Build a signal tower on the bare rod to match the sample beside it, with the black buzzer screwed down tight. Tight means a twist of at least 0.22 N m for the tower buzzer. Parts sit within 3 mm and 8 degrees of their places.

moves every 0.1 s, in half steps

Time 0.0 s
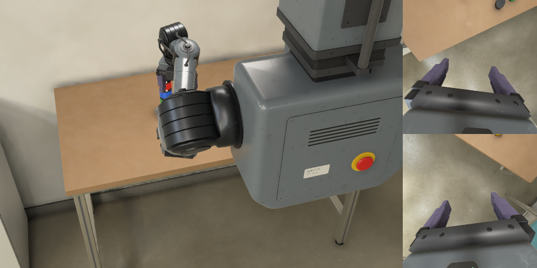C542 R598746577493600505559500580094e662654537 L480750581503600507595500469094e486718491

hold
B500499503
B501498510
B503495520
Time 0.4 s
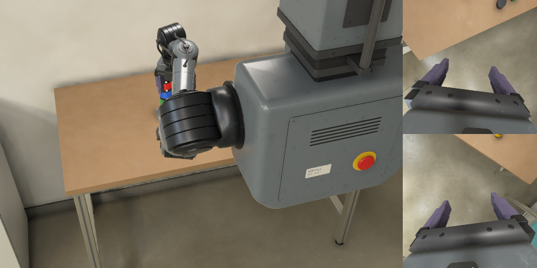C542 R596746578493600505558500582094e661654538 L478750579503600507596500471094e486718491

B504493531
B505491541
B506489549
B507487557
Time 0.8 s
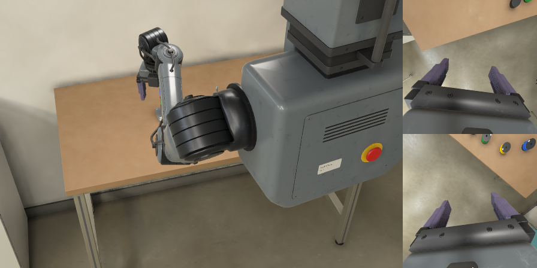C542 R581746586493600504546500589094e651654553 L464750571502600508599500484094e483718485

B508486564
B509485569
B509484573
B509483577
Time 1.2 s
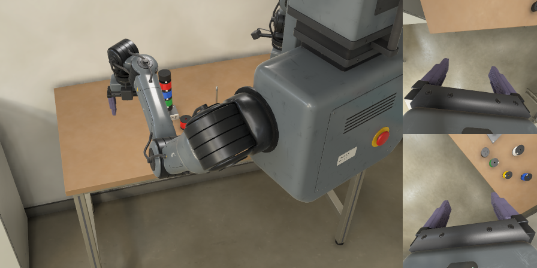C542 R554746594492600502526500597094e631654576 L443750554500600508600500505094e481718475

B510482579
B510482579
B510483577
B510484575
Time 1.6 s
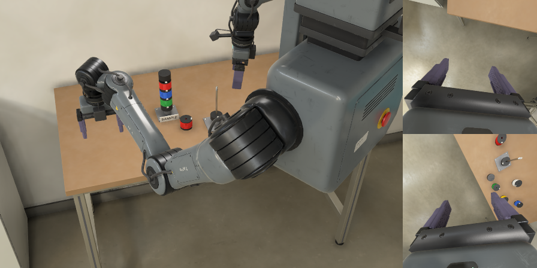C542 R524746596492600500502500600094e602654597 L425750530498600508596500529094e481718462

B509484571
B508485566
B507487560
B507489553
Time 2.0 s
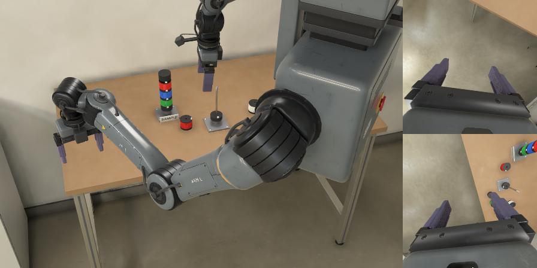C542 R498746591492600499482500598094e574654609 L415750508497600507588500547094e483718452

B507491544
B506493535
B504495526
B502497516
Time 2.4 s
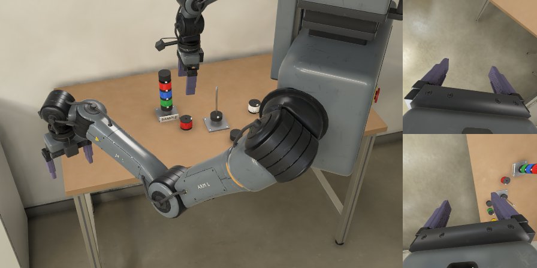C542 R486746587492600498473500596094e557654613 L411750496496600507583500556094e485718446

hold
hold
hold
hold
R501502502500500500484
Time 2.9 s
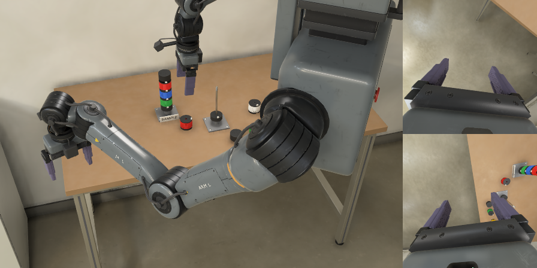C542 R485746587492600498472500596094e556654613 L411750496496600507583500556094e485718446

R512510509
R528522520499500503500
R546536533497498507500
R557548545498498508500
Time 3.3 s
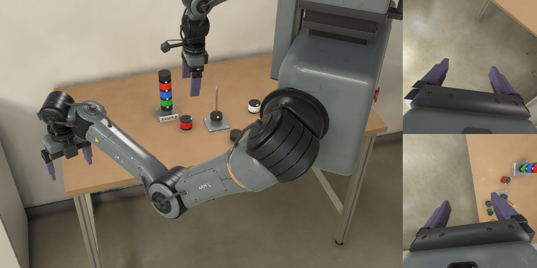C542 R491751592490599497472500596087e563656615 L411750496496600507583500556094e485718446

R567554549496498509500
R570556551497498511500
R570556554497498511500
R570556554496498512500
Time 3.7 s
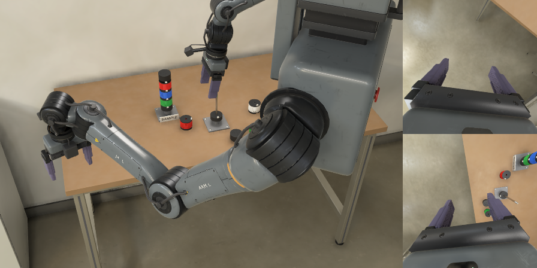C542 R506763603483598495470500595078e583661617 L411750496496600507583500556094e485718446

R570558554496498512500
R571558553497498514500
R569556552497498514500
R570556554496496512500
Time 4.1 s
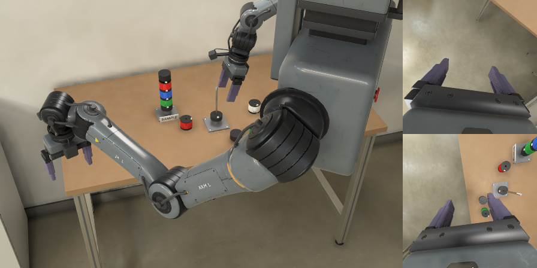C542 R521776614474596491469500595078e598662615 L411750496496600507583500556094e485718446

R570556554496496512500
R571556553497498514500
R571556553496498512500
R570556551496498512500
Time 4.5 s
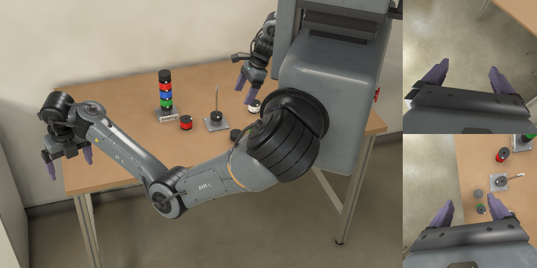C542 R537789626465593487466500594078e603664613 L411750496496600507583500556094e485718446

R569556552497498511500
R570556551497498511500
R563550546498500508500
R554544540499500505500
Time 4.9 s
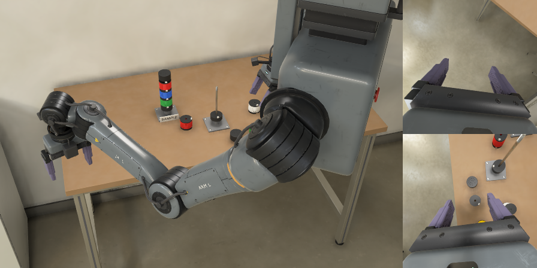C542 R552801637459590484465500594078e599670613 L411750496496600507583500556094e485718446

R539532530499498505500
R526520520
R512510509
hold
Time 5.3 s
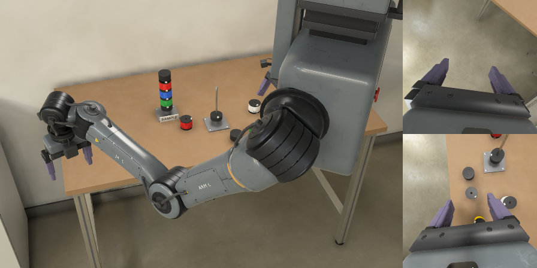C542 R559806642457588483464500593078e596676613 L411750496496600507583500556094e485718446

hold
hold
hold
R500510500e503512498 L500510500e500510500
R500524500e503528498 L500524500e500524500
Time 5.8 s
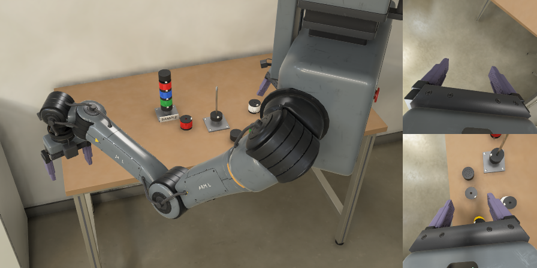C542 R558806642456589483464500593078e597677613 L410750496496600507583500556094e485719446

R502540499e499540498 L502540499e500536500
R500550500e495550499 L500550500e503542501
R500548500e496548498 L500548500e503544501
R500542500e497544499 L500542500e500542500
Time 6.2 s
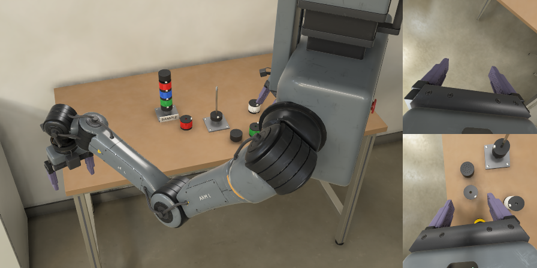C542 R559817642457589483464500593078e596687612 L411761496496600507583500556094e485727446

R499540503e500542500 L500540500e500540500
R500538500e500540500 L500538500e500540500
R502532499e503532501 L500532500e497538499
R498520501e508520502 L500520500e495532499
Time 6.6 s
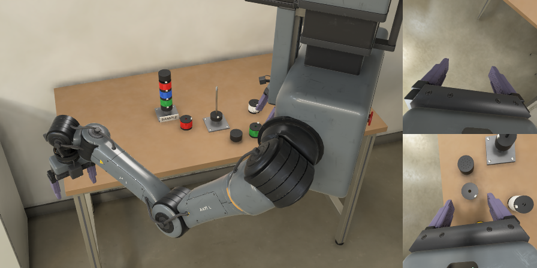C542 R558825642457588483464500593078e596696612 L411769496496600507583500556094e485736446

hold
hold
hold
hold
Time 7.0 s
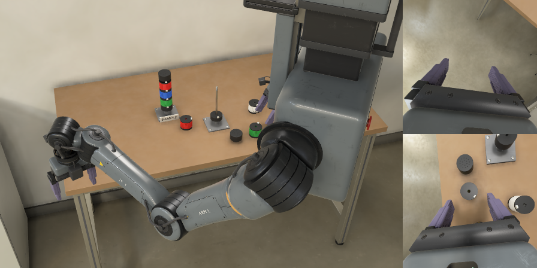C542 R558825642457589483464500593078e597696613 L411769496496600507583500556094e485738446

hold
R493514497
R485530495
R477546488498500501500
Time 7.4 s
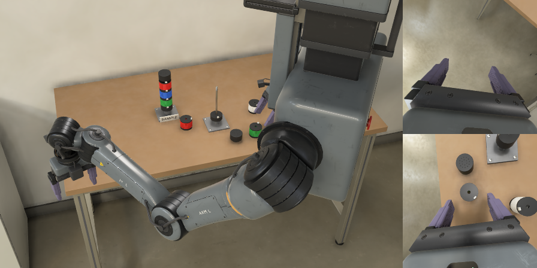C542 R557829642457589483464500593078e595700612 L411770496496600507583500556094e485738446

R474554488
R475550489
R480538493501502502460
R489526497501502502460
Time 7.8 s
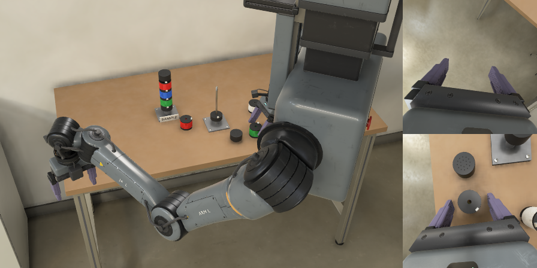C542 R552839639456588483464501593078e589711609 L411770496496600507583500556094e485738446

R493516497500500500460
R497508499
R497502499
R500500500502500499460
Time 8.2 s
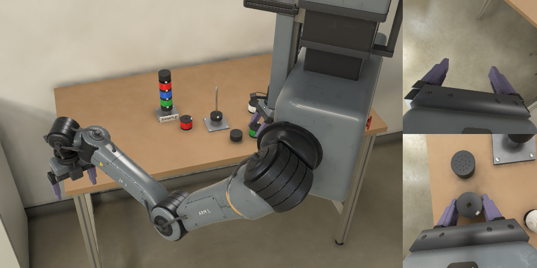C542 R551841639456588483464501593049e588714608 L411770496496600507583500556094e485738446

R501500502502500499460
R500500500500500500490
R500500500500500500490
R500500500500500500490
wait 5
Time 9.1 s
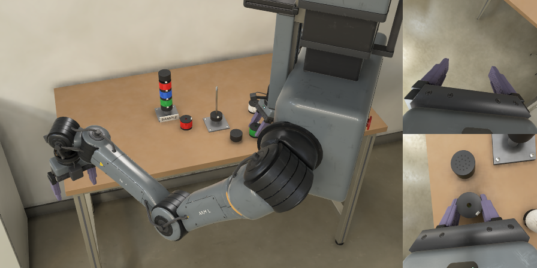C542 R551841639456588483464500593049e588714608 L411770496496600507583500556094e485738446

R498482501
R495462503500504500500
R491454508500516500500
R488456507500526500500
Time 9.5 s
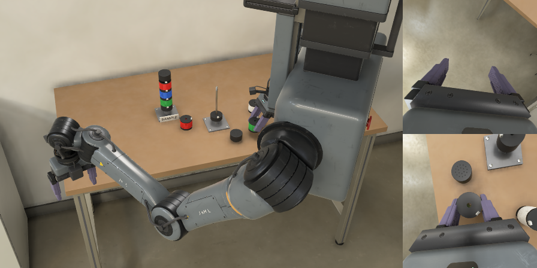C542 R549834640455588487472500596049e591705611 L411770496496600507583500556094e485738446

R485458507498532501500
R485458509498536501500
R483460510500536500500
R485464509500536500500
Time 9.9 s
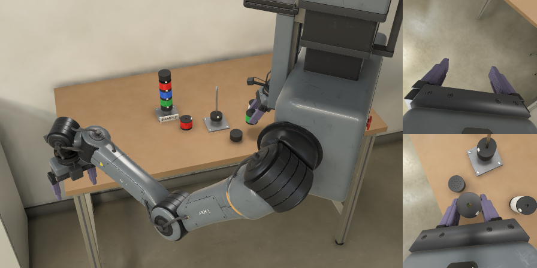C542 R546825642453588499499500600049e597696613 L411770496496600507583500556094e485738446

R485466509500536500500
R485466509500536500500
R485466509500536500500
R486468508500536500500
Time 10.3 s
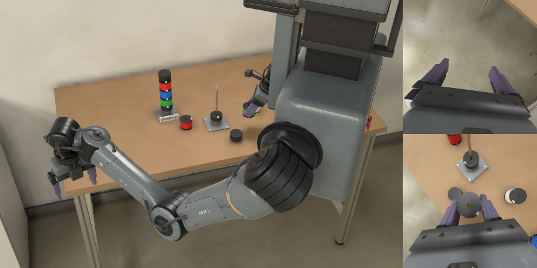C542 R543817644455588512527500596049e602689613 L411770496496600507583500556094e485738446

R486468508500536500500
R487468510500536500500
R487470510500536500500
R486470508500536500500
